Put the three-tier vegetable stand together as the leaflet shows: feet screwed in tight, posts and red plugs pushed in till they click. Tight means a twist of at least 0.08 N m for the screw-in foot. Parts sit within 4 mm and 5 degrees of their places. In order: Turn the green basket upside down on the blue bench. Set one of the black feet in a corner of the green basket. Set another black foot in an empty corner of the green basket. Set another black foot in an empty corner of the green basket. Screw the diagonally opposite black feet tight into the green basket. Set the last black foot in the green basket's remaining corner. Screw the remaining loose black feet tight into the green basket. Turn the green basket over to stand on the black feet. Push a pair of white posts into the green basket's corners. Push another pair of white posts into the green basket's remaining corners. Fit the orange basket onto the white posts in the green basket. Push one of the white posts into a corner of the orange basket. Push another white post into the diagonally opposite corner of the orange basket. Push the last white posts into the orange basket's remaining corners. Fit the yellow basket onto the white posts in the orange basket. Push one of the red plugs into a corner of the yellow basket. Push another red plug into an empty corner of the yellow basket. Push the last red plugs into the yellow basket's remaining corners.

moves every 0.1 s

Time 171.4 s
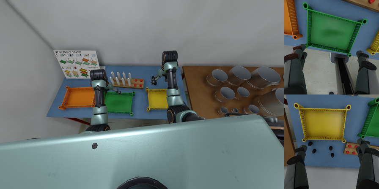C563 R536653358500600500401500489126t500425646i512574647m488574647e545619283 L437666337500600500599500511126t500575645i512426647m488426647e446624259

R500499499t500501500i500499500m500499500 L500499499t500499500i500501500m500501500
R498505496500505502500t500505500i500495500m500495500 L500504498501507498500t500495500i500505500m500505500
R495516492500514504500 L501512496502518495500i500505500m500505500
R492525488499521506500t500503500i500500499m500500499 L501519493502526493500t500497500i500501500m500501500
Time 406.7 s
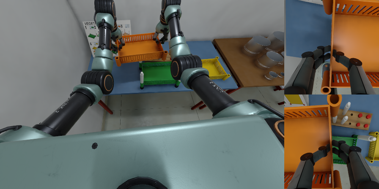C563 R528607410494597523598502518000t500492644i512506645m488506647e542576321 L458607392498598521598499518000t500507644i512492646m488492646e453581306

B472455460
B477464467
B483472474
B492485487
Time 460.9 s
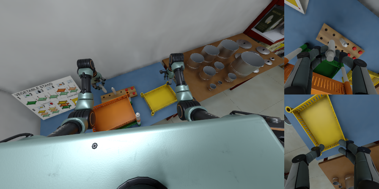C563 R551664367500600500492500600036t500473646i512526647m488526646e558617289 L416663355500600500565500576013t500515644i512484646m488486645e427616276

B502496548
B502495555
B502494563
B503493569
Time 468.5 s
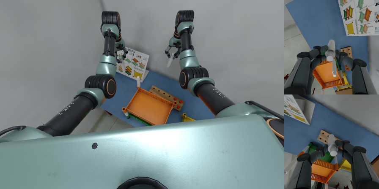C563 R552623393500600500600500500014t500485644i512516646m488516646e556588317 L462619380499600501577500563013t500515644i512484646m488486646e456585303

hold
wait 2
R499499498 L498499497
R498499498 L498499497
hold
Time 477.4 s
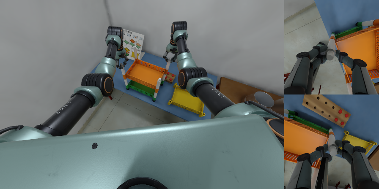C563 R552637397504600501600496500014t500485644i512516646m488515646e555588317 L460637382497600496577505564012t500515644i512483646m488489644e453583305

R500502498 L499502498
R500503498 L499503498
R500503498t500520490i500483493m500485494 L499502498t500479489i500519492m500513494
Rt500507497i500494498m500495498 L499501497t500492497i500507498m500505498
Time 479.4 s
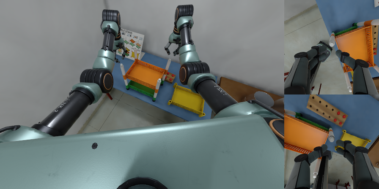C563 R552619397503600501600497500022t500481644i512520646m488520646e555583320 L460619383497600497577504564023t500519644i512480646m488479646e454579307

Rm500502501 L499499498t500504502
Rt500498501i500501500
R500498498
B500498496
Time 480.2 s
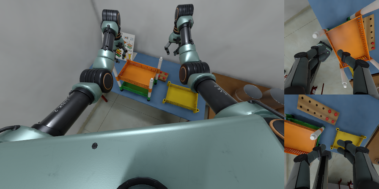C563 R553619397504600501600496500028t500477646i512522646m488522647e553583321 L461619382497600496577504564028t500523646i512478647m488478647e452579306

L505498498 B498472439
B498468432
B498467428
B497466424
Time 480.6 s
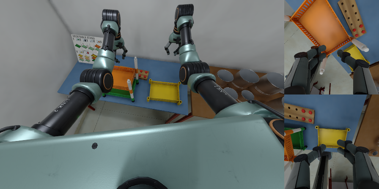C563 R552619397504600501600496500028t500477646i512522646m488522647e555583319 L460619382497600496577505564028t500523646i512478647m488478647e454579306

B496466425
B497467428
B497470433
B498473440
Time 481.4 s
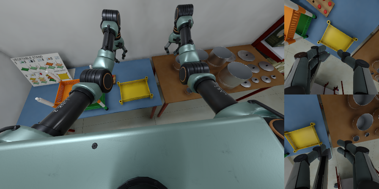C563 R551619397503600501600497500028t500477646i512522646m488522647e553583319 L460619382496600496577505564028t500523646i512478647m488478647e452579307

hold
hold
hold
hold
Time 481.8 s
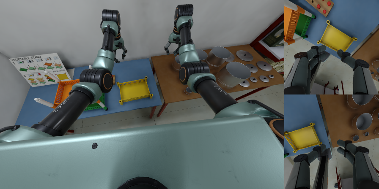C563 R552619397504600501600496500028t500477646i512522646m488522647e555583320 L460619383497600496577505564028t500523646i512478647m488478647e454579307

hold
hold
hold
hold
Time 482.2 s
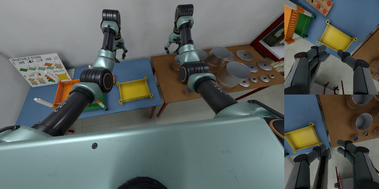C563 R552619397503600501600497500028t500477646i512522646m488522647e554583320 L460619383497600496577505564028t500523646i512478647m488478647e453579307

hold
R499499498
R499504498e500502502 L499504498e499502502
R500512498e499509502 L500512498e499509502
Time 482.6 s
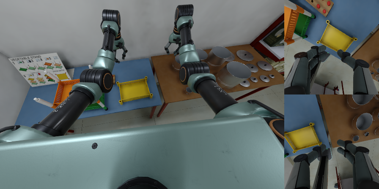C563 R552619397503600501600497500028t500477646i512522646m488522647e555582320 L460619383497600496577505564028t500523646i512478647m488478647e454578307

R500517498e499515502 L500517498e499515502
R500516499e500515502 L500517498e499515502
R499511499e500510502 L499511498e499510502
hold
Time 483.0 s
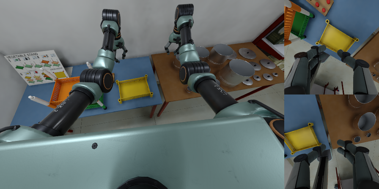C563 R552619397503600501600497500028t500477646i512522646m488522647e555582319 L460619382497600496577505564028t500523646i512478647m488478647e454578307

hold
R500498497
hold
hold
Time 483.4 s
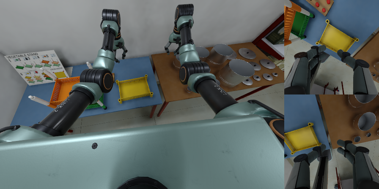C563 R552619397503600501600497500028t500477646i512522646m488522647e555583320 L460619383497600496577505564028t500523646i512478647m488478647e454579307

R495509500501488501500 L498509499501511499500
R490519500503476502500 L496518500502523498500
R487526499504470502500 L495524499502530498500
R487526500504468501500 L495523499502532498500
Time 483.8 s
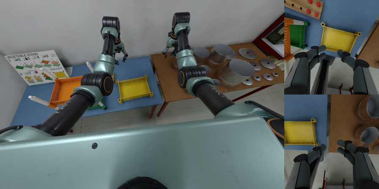C563 R548628398500600506594498535028t500477646i512522646m488522647e554587317 L459627383499600499594501534028t500523646i512478647m488478647e453583305

R486527500504466501500 L495525498503533498500
R486526499505466502500 L495524498503533498500
R487527498506466501500 L495525498503533499500
R487526498506467501500 L495524498504532499500
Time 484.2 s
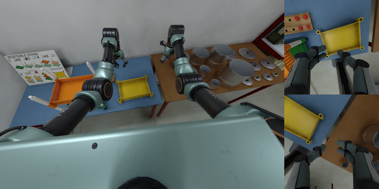C563 R543638399495599511569496572028t500477646i512522646m488522647e553594313 L457637383501600503600499491028t500523646i512478647m488478647e451589302

R486526497506467500500 L494524496504533500500
R485526497507466500500 L494524496504534501500
R485525496508466500500 L494524496505533501500
R486526495509466499500 L494524495505533501500
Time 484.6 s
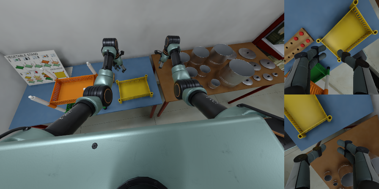C563 R536651398487598517519486597028t500477646i512522646m488522647e552599309 L455649382504600509580502439028t500523646i512478647m488478647e450596298

R486525494509467499500 L494523495505533502500
R486523494510468498500 L495522494504533502500
R486523493510468498500 L495522494504533503500
R486524492510468497500 L494522493505532503500
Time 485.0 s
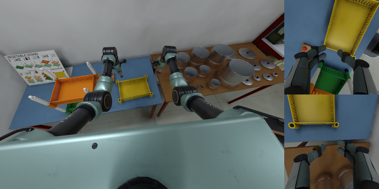C563 R529662396480595522471472592028t500477646i512522646m488522647e550605304 L453660381505599513541509409028t500523646i512478647m488478647e448601294

R487523491511468497500 L493522493506532503500
R487523490513468496500 L493522492506533504500
R486522490514468496500 L494521492505533505500
R487522489513469495500 L494520491505532506500
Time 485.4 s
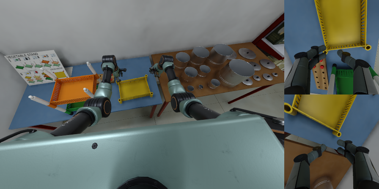C563 R524672393474592528436462566028t500477646i512522646m488522647e550611297 L450668378507598517499517401028t500523646i512478647m488478647e447607288

R487521489514469494500 L494521491506532506500
R488521489515470494500 L494520491506532506500
R488520488515470493500 L493519490506532507500
R489519487515471492500 L493518489506532507500
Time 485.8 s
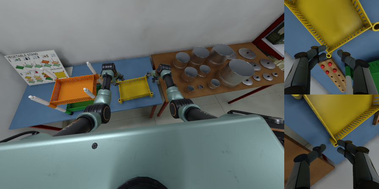C563 R519681389468588534411459522028t500477646i512522646m488522647e548615291 L447677375507597522452523416028t500523646i512478647m488478647e445612282

R490519486517471492500 L493519489505532508500
R491518486517472492500 L493518489505532509500
R491516487515476492500 L494518488506532509500
R493513489512481493500 L494517488506531509500
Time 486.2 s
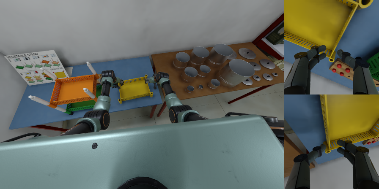C563 R514690383463583541408473472028t500477646i512522646m488522647e547619283 L444687370506596528412518456028t500523646i512478647m488478647e444617276

R496506493507489496500 L494514490505526507500
L495511492503521506500
R500499499500499500500 L497506495502513504500
L500502497
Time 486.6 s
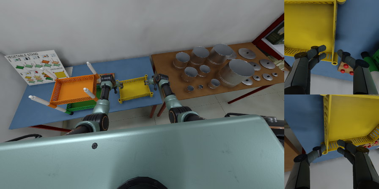C563 R513691382462582542410476464028t500477646i512522646m488522647e547620282 L443691368507595530403513480028t500523646i512478647m488478647e443619272

hold
hold
hold
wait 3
R501499500 L501499500
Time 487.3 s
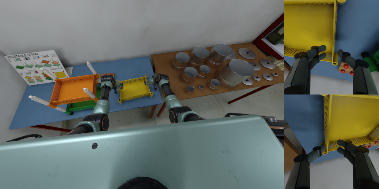C563 R513691382462583542410476464028t500477646i512522646m488522647e547620282 L443691367507595530403513481028t500523646i512478647m488478647e443619272

hold
hold
hold
R500508499 L500507498
R501517499501500500500 L500517498
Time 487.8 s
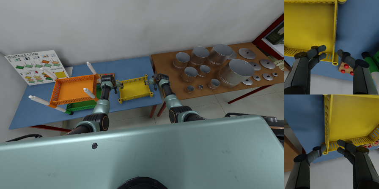C563 R513693382462583542410476464028t500477646i512522646m488522647e548620283 L443693368507595530403513481028t500523646i512478647m488478647e443619272

R501521499 L500522499500501500500
R500521499t500504500i500496500m500495500 L500521500t500495500i500504500m500505500
R500518499t500505500 L500517499t500494500i500505500
R500514498t500505500i500496500m500494500 L500514498t500494500i500505500m500506500
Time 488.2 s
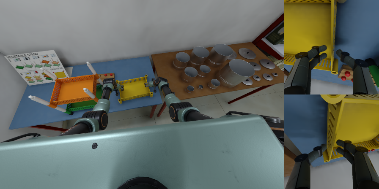C563 R514702382462582542410476464023t500480646i512519646m488519647e548617288 L443702367507595530403513481022t500520646i512480647m488481647e442617276

R500507498t500505500i500496500m500494500 L500507499t500494500i500505500m500506500
R500502499t500505500i500496500m500494500 L500502499t500494500i500505500m500506500
Rt500505500i500496500m500494500 Lt500494500i500505500m500506500
Rt500505500i500496500m500494500 Lt500494500i500505500m500506500
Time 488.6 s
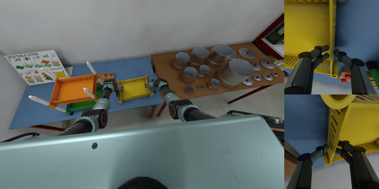C563 R514705382462582542410477464011t500485646i512515646m488513647e548616290 L443705368507595530403513482009t500513646i512486647m488488647e441616277

R500499498t500505500i500496500m500494500 Lt500494500i500505500m500506500
Rt500505500i500496500m500494500 Lt500499500i500505500m500506500
Rt500505500i500495500m500495499 Lt500501499i500505500m500502499
Rt500500499i500495500m500499499 Li500506500m500501499
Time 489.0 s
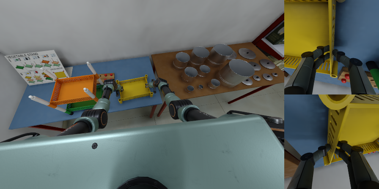C563 R514705382462582542410477464003t500490646i512511646m488508648e548616290 L443704368507595530403513482002t500511646i512491647m488492648e441616277

Rt500500499i500495500 Lt500485493i500508496m500510495
Rt500503499i500499500m500496499 Lt500474487i500515492m500519491
Rt500515494i500492496m500488495 Lt500467479i500522486m500525486
Rt500526486i500484491m500480490 Lt500469480m500526486
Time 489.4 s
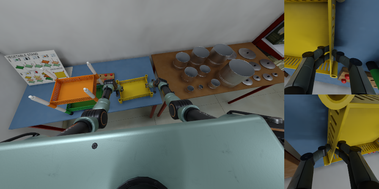C563 R514705382462582542410477464000t500490646i512508647m488508647e548616290 L443705368507595530403513482000t500507645i512493647m488493647e442616277

R500492499t500532479i500477487m500474485 L500492499t500470481i500523487
R500482499t500530480 L500482498i500523487
R500471499t500529481m500474485 L500472498t500471481
R500464498 L500465499
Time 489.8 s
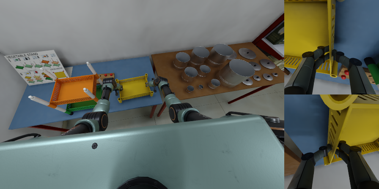C563 R514698382462582542410477464000t500493645i512508646m488507647e548619284 L443698367507595530403513482000t500507645i512493646m488493647e442618273

R499459501500501500500 L499459504
R497455506500502500500 L497454511500502500500
R496450511500502500500 L495451517500503500500
R495450511500503500500 L494451520500503500500
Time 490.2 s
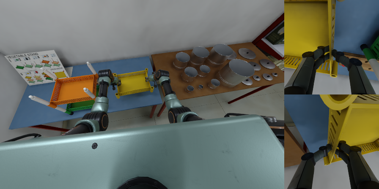C563 R513679385463582543409477466000t500493645i512508646m488507647e546620282 L441679372508595530402513484000t500507645i512493646m488493647e442617275

R495450511500503501500 L494451519500503500500
R495451510500503501500 L494450518500503500500
R496451510500503500500 L495450518500503500500
R496450510500503500500 L495449518500503500500
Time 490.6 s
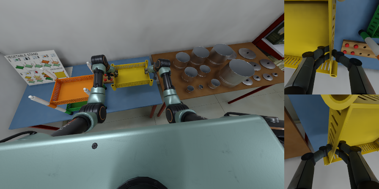C563 R511661389465582545407477470000t500493645i512508646m488507647e543618285 L439661379509595530402513488000t500507645i512493646m488493647e440611284

R495450511500503500500 L495451518500503500500
R495451510500503500500 L495451518500503500500
R495450510500503500500 L495451518500504500500
R495449510500503501500t500527483i500476486m500473485 L495449519500504500500
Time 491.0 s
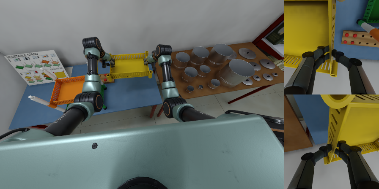C563 R509637395468583546406477476000t500494644i512508646m488508647e539612292 L437637389510595529401513494000t500507645i512493646m488493647e437601294

R495449510500503501500 L495449518500503500500
R495451510500503500500 L496450517500503500500
R495452510500503500500 L496452517500503500500
R495451510500503500500 L495451518501503500500
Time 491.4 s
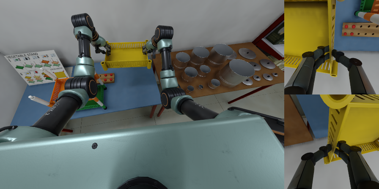C563 R507616400470582548405477480000t500494644i512508646m488508647e536604301 L434616397512595528401513498000t500507645i512493646m488493647e434585305

R496458508500502500500 L497458514500503500500
R497468505500502500500 L498468510500502500500t500472482i500524486m500526485
R498478502 L499478506
L500490501
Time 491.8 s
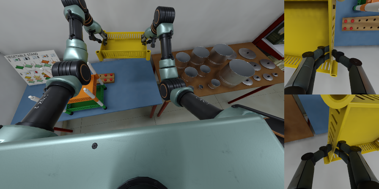C563 R505602403472583548404477483000t500494644i512508646m488508647e534596307 L433602403513595528401513501000t500507645i512493646m488493647e433571311

R500497499
hold
hold
B499502501
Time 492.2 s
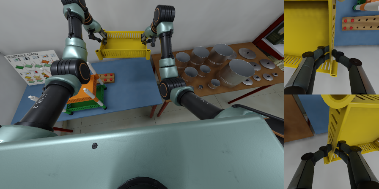C563 R505602403472583549404477483000t500494644i512508646m488508647e534595308 L433602403512595528401513501000t500507645i512493646m488493647e433571311

Rt500526484i500475485m500472484 B496509503
B491519505
R496497496501500500500 B486528508
L494498494 B482537511
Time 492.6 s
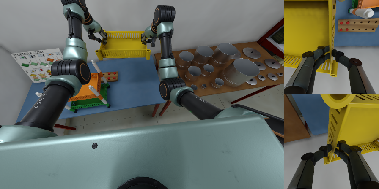C563 R505602402471582549404476483000t500493644i512508646m488507647e534596307 L432602403512595528401512501000t500507645i512493646m488493647e433571311

B479544513
B475552515
B473555517
R501499499 B471559518
